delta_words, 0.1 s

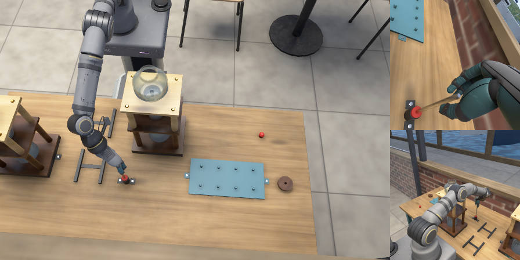R -241 1037 372, -1 100 0, 73 1 -69, 18, tips 13 24 105, 18 55 105, 4 54 105. Base. Camera 1206, 2 90 45, 100 -3 0

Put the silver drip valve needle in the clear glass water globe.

R right 0 close 5t500503500i501498500m500498500
